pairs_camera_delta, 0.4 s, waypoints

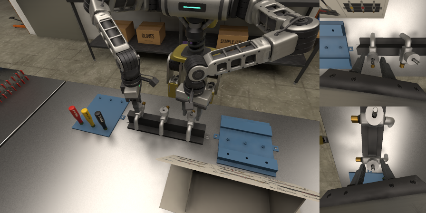R -89 -6 721, 8 68 73, -4 73 -68, 43. L 121 30 665, 7 68 73, -86 -32 39, 43. Base. Camera 1498, -8 -68 -73

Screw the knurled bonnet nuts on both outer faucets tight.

R: position x=+0 y=+0 z=+0 rotation rx=-3.8 ry=-34.4 rz=-37.1 | L: position x=+0 y=+0 z=+0 rotation rx=-3.0 ry=-31.3 rz=-33.6 | base forward=+0 left=+0 turn_left=+0.0
